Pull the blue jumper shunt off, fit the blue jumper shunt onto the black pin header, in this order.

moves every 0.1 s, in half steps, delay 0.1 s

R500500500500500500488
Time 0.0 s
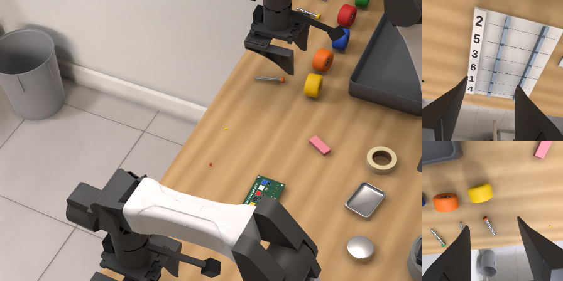C551 R530768520502600498453500412075 L462769388503600499454500411075

R495500483
R488500457500500500484
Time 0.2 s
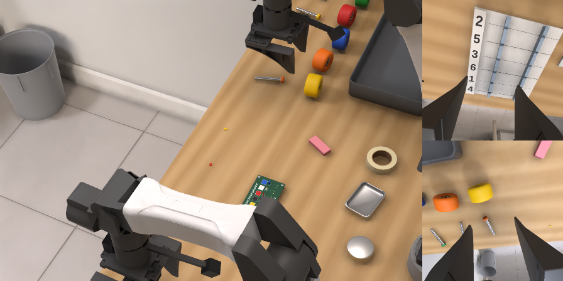C551 R530768519502600498453500411063 L462769388503600499454500411075

R481502425
R474504398501500502488
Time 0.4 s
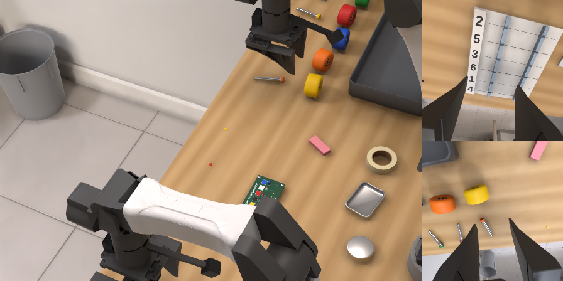C551 R529768516502600498453499412050 L462769388503600499454500411075

R467506382
R464508376501500502488
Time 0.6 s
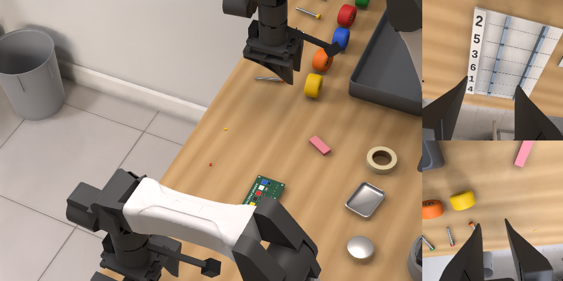C551 R527769506502600498454499411038 L462769388503600499454500411075

R464512374
R464516376503500501487
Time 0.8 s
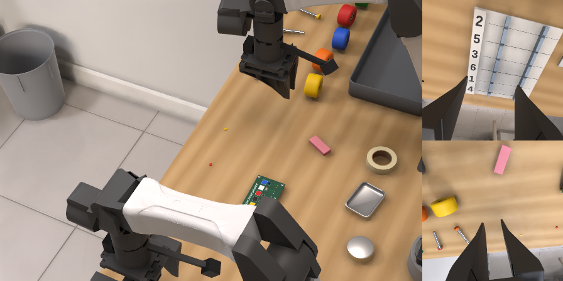C551 R523770496501600499454499411026 L462769388503600499454500411075

R465526378
R463536379
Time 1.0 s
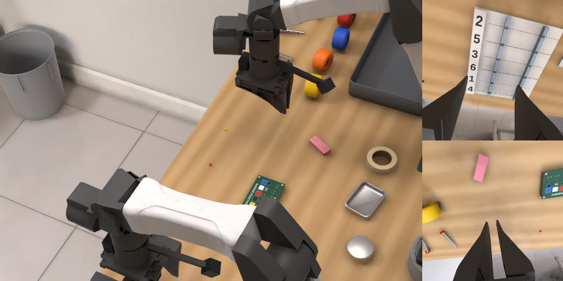C551 R520771485501600499454500411013 L462769388503600499454500411075

R462544381501500502500
R462552386
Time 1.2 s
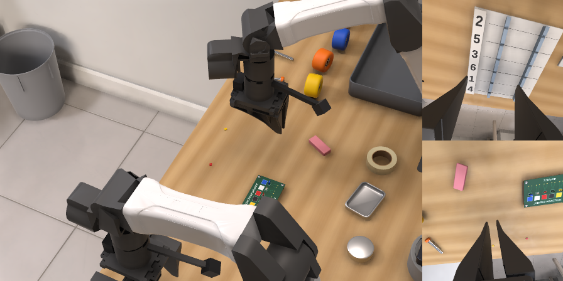C551 R517774475501600499454500411013 L462769388503600499454500411075

R468554400
R474552424
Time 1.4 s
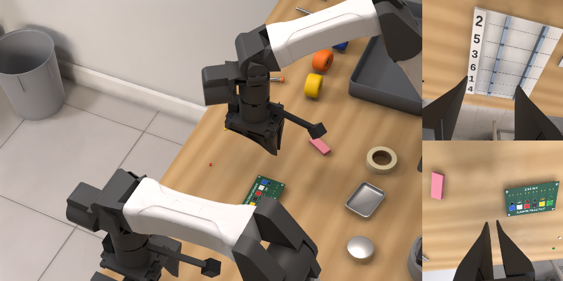C551 R514779465500600499454500411013 L462769388503600499454500411075

R486540452
R492524475
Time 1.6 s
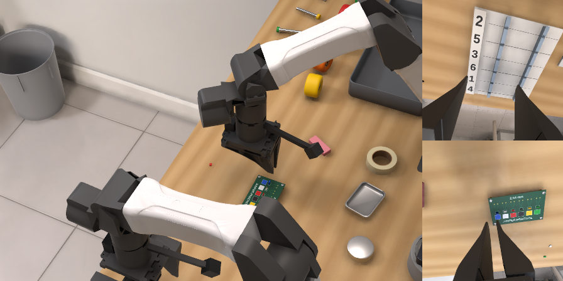C551 R512783459500600499454499411013 L462769388503600499454500411075

hold
hold
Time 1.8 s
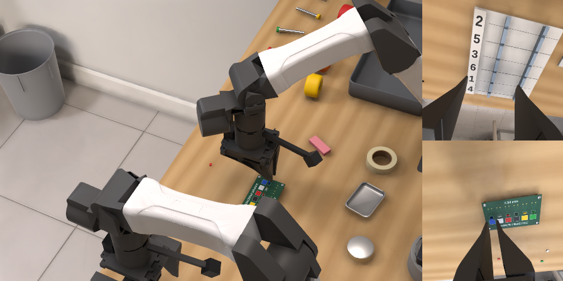C551 R512785457500600499454499411013 L462769388503600499454500411075

R498506501502502499500
R497518508498506496500
R497528512496510495500
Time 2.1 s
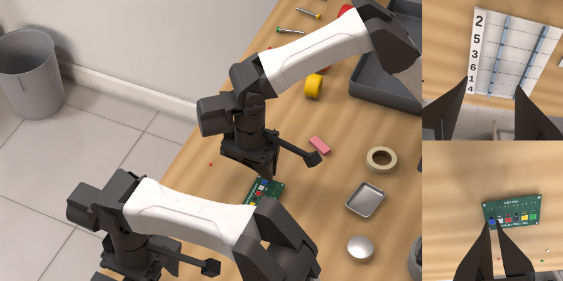C551 R512785457500600500454500411013 L462769388503600499454500411075

R498532512496510495500
R499530509498508496500
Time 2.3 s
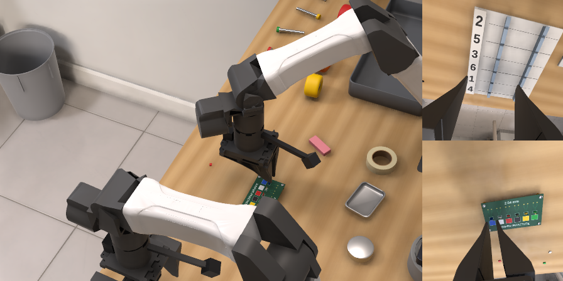C551 R511787458501600498452499413013 L462769388503600499454500411075

R499524503
R500520500
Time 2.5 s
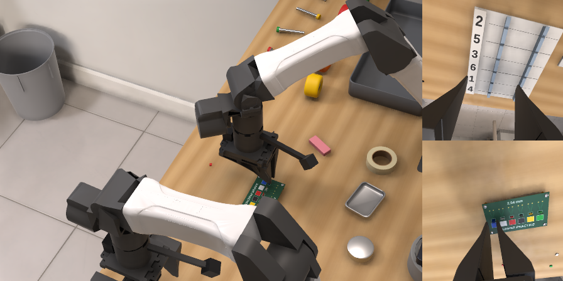C551 R511789459502600498449499414013 L462769388503600499454500411075

R501514502
hold
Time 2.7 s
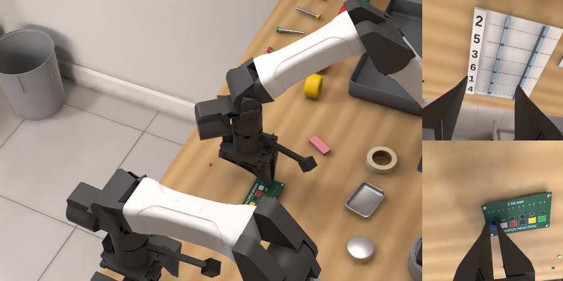C551 R511790459502600498449499414013 L462769388503600499454500411075

hold
R500506500499502498487
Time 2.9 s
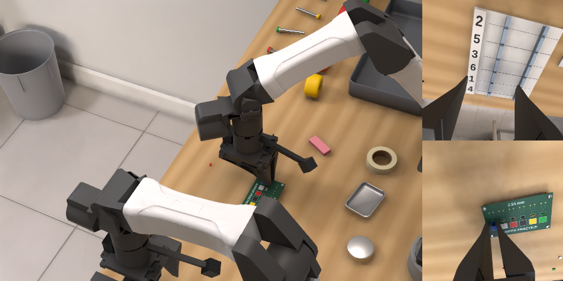C551 R511791459502600498449499414013 L462769388503600499454500411075

R500504500
R500502500
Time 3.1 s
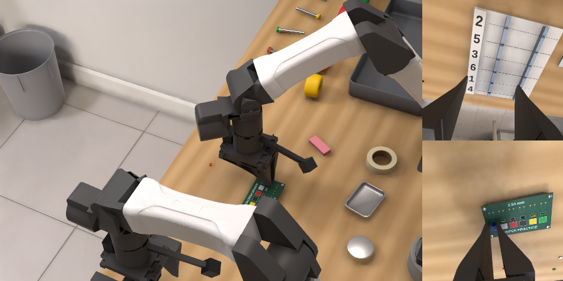C551 R511791459503600498449499414013 L462769388503600499454500411075

hold
hold
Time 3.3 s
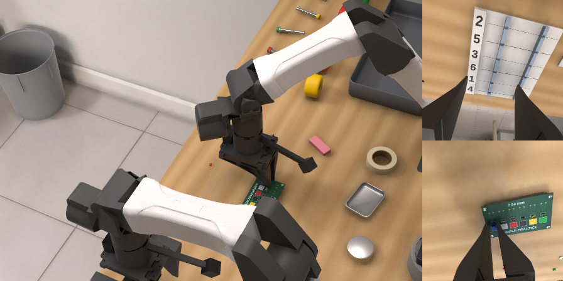C551 R511791459503600498449499414013 L462769388503600499454500411075

hold
hold
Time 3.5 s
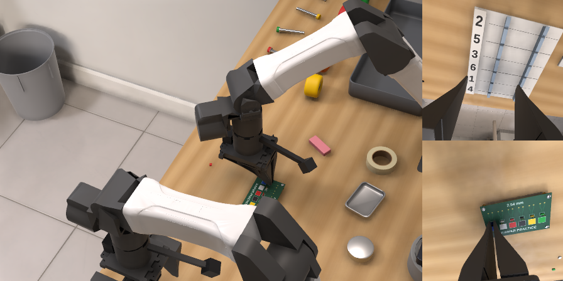C551 R511791459502600497449499414004 L462769388503600499454500411075

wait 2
R499494503
R499488503500500500500
R498482501
R498478501
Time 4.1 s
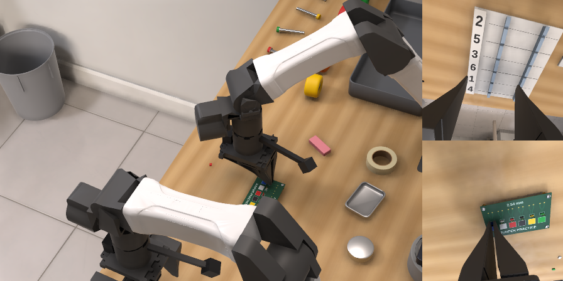C551 R511790459503600497449499414004 L462769388503600499454500411075

R497474503
R497476503499502503500
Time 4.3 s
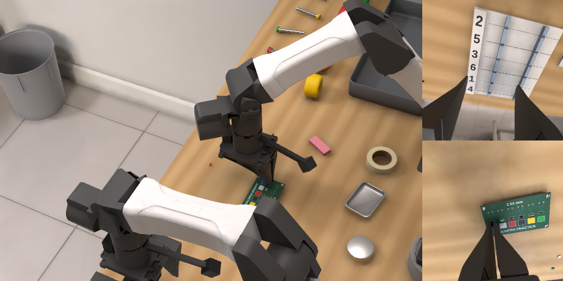C551 R511789458503600497449499414004 L462769388503600499454500411075

hold
hold
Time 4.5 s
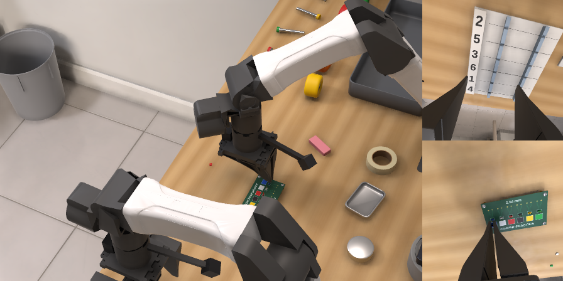C551 R511788459502600497449499414004 L462769388503600499454500411075

hold
R493492483500500500500
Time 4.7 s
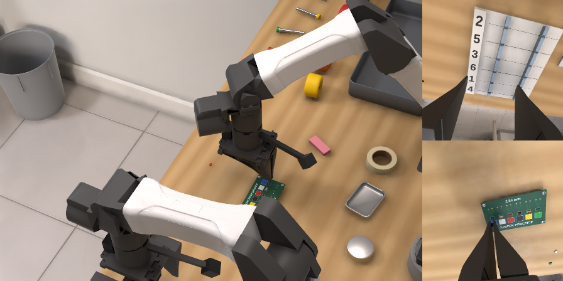C551 R511787459502600497449498414004 L462769388503600499454500411075

R483494466
R476502454500500500500
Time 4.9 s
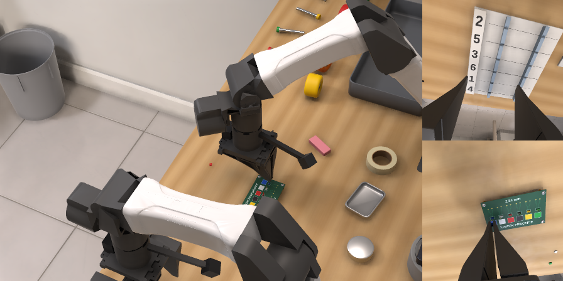C551 R511787458502600497449499414004 L462769388503600499454500411075

R478512448501498497500
R484516457
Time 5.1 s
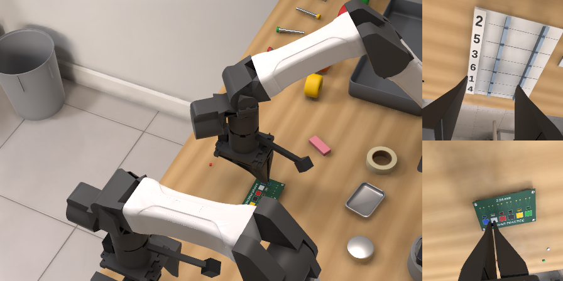C551 R508786453501600497449498414004 L462769388503600499454500411075

R488514468
hold
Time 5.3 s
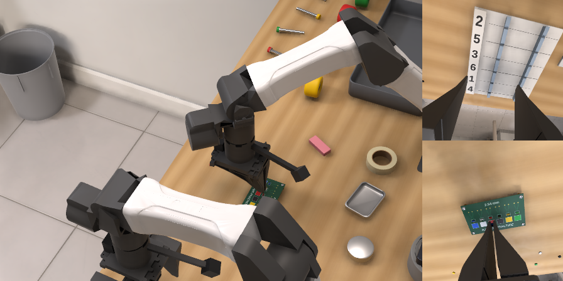C551 R507787450502600497449499414004 L462769388503600499454500411075

hold
R498502496
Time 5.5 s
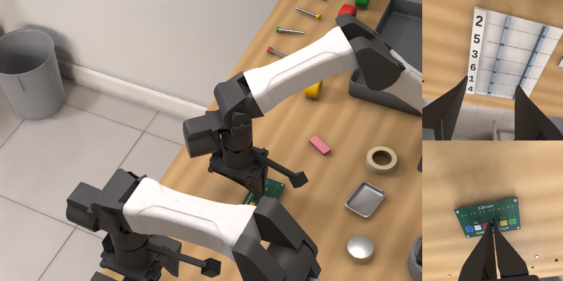C551 R506788448502600497449499414004 L462769388503600499454500411075

hold
hold
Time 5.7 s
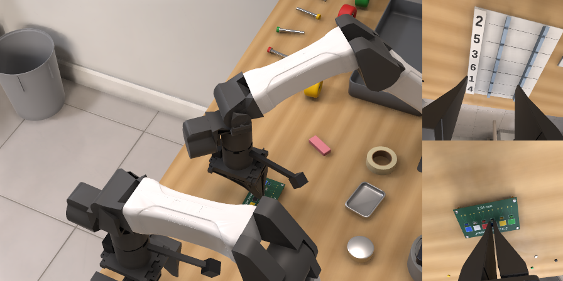C551 R506788448502600497449499414004 L462769388503600499454500411075

R502504499
R504506498
hold
R504508500
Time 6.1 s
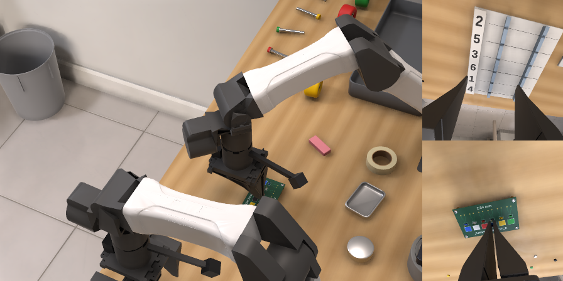C551 R506788448502600497449499414004 L462769388503600499454500411075

R503506501500500500500
hold
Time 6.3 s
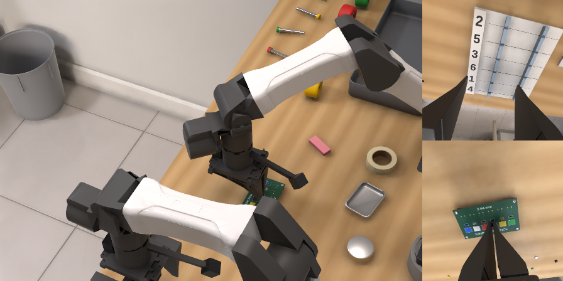C551 R506789448502600497449499414004 L462769388503600499454500411075

hold
hold
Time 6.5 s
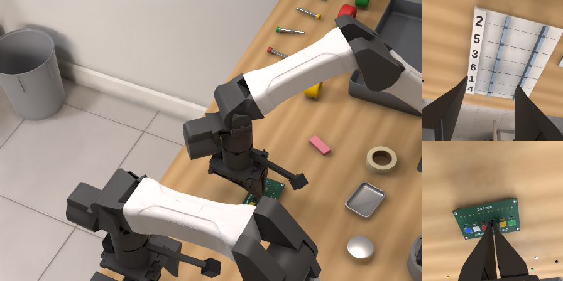C551 R506789448502600497449498414004 L462769388503600499454500411075

R504504498
R503506497
R502512499
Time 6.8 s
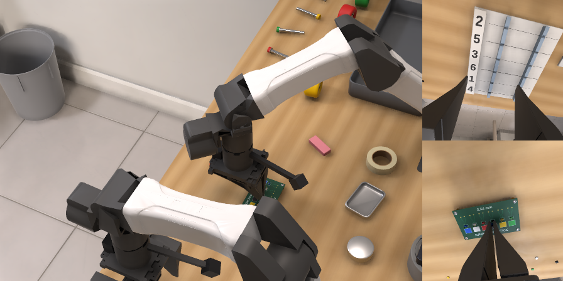C551 R506789448502600497449499414004 L462769388503600499454500411075

R502514499
R503520497
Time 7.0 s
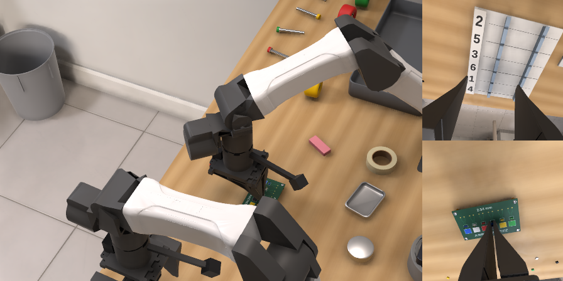C551 R506790448502600497449499414004 L462769388503600499454500411075

R504522498
R504522498
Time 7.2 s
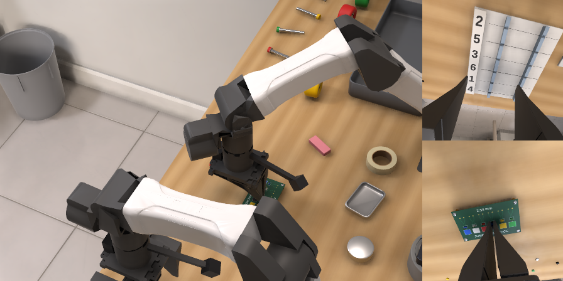C551 R506790448502600497449498414004 L462769388503600499454500411075

R504522498
hold
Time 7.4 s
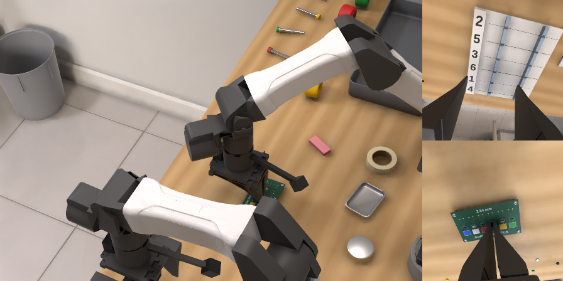C551 R506791448501600497449498414004 L462769388503600499454500411075

hold
R504516498
R504512498501500497510
R506512498501500497508
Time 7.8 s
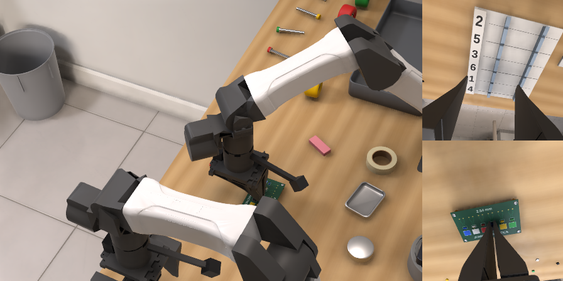C551 R506791448501600497449498414006 L462769388503600499454500411075

R504508498
R502492499
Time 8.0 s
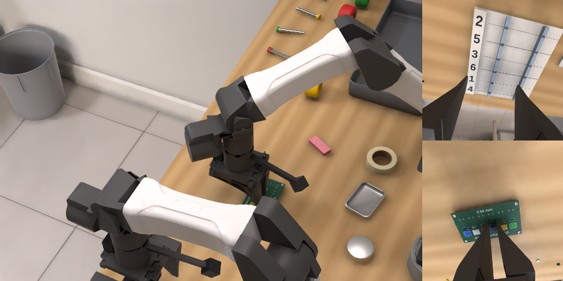C551 R506791448502600497449499414012 L462769388503600499454500411075

R504470500
R519444505
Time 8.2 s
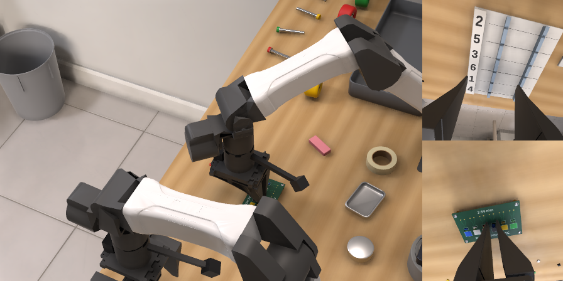C551 R507790449502600497449499414012 L462769388503600499454500411075

R537424510500500500525
R550420511
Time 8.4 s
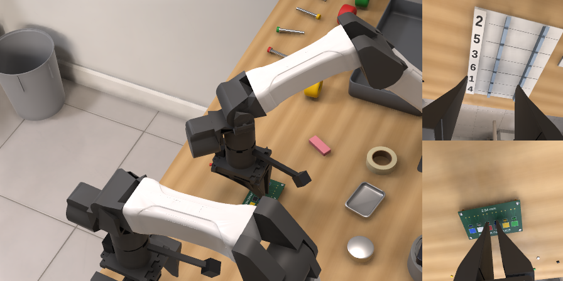C551 R509786449503600498449500414012 L462769388503600499454500411075

R554432514
R541460511
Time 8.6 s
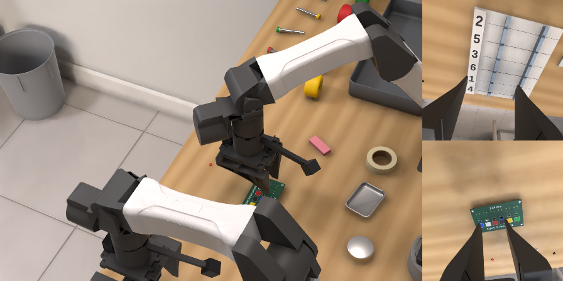C551 R513779450502600497449499414037 L462769388503600499454500411075

R524482505
hold
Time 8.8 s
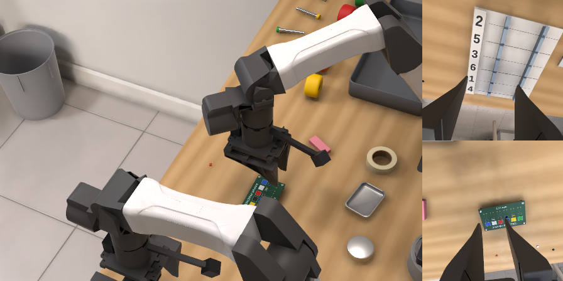C551 R516776451502600497449499414037 L462769388503600499454500411075

hold
hold
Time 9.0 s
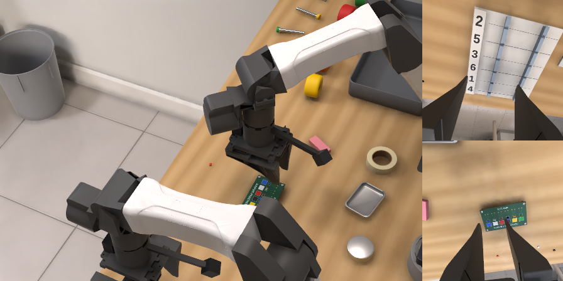C551 R516776451502600497449499414037 L462769388503600499454500411075

hold
hold
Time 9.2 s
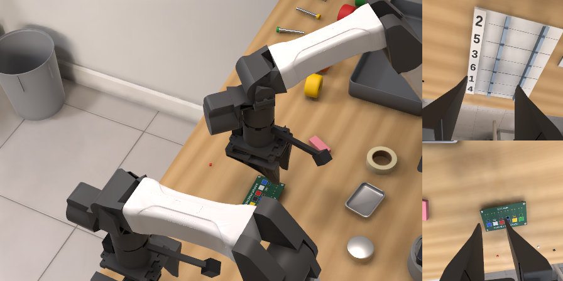C551 R516776451502600497449499414037 L462769388503600499454500411075

hold
hold
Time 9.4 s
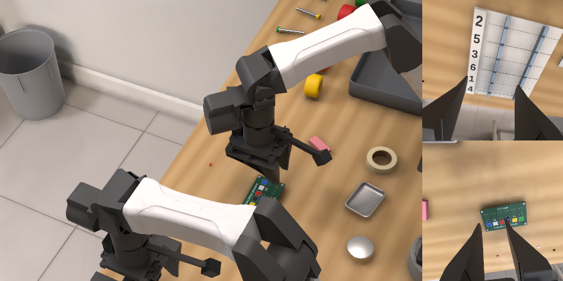C551 R516776451502600497449499414037 L462769388503600499454500411075

hold
hold
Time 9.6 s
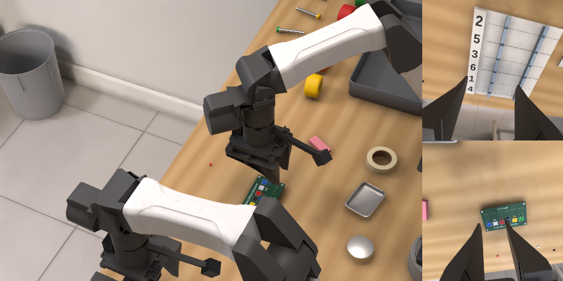C551 R516776451502600497449499414037 L462769388503600499454500411075

done
